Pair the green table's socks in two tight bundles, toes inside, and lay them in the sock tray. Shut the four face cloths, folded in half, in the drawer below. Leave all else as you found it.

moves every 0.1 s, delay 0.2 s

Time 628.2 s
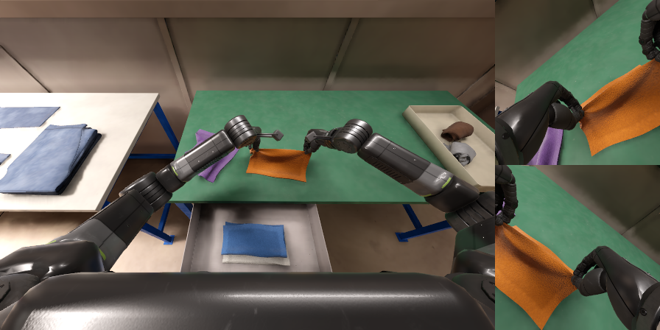C555 R560628356489599502493498600000t516543622i516559625m504557625r488552622l473554610e621583273 L510628359512599500482503402000t518456622i516441626m504443625r487449622l472447609e432603298 E500554

R494467495500499501500 L494468492
R492475493 L493475490
R491485491501499500500 L491485488500499500500
R489492489 L490492486501499500500
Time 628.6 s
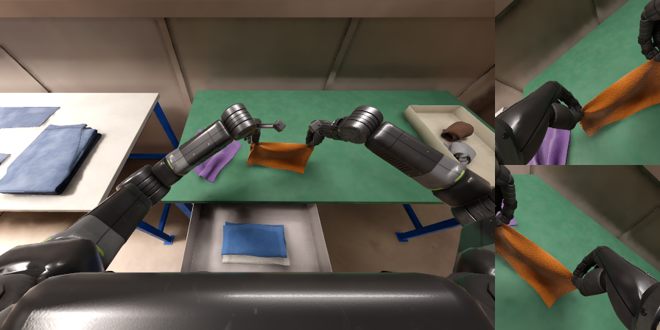C555 R559616355488599502493497600000t516543622i516559625m504557625r488552622l473554610e622579274 L509616358512599502483504401000t518456622i516441626m504443625r487449622l472447609e432599301 E500554

R486496486501499500500 L487497483
R483497483 L484497480501499500500
R480497479501499500500 L480497477
R478497475501499500500e499501501 L478498474501499500500
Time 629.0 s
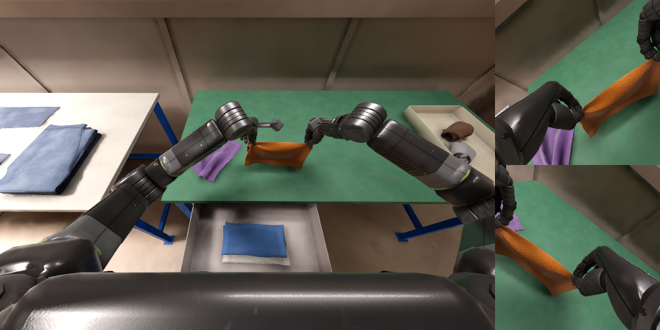C555 R555612351488599503492496600000t516543622i516559625m504557625r488552622l473554610e622579275 L505612353512599503484505401000t518456622i516441626m504443625r487449622l472447609e428599301 E500554

R476498472 L476498472
R474498470501499500500 L474499469501499500500
R471498467 L471498466
R470498466501499500500 L469499465
